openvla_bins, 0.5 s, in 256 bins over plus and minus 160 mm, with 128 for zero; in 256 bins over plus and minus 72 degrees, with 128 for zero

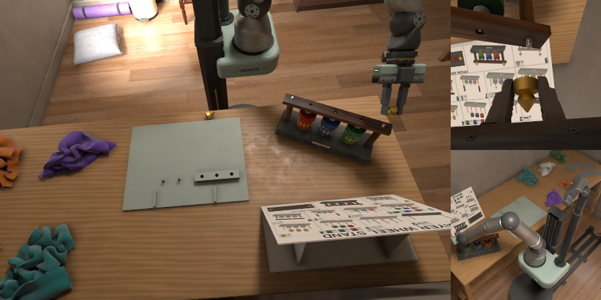R 460 -110 718, 2 95 30, 100 0 -7, 27. Base. Camera 833, -6 -47 -88

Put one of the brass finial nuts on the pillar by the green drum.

128 128 128 128 128 128 34 138 128 128
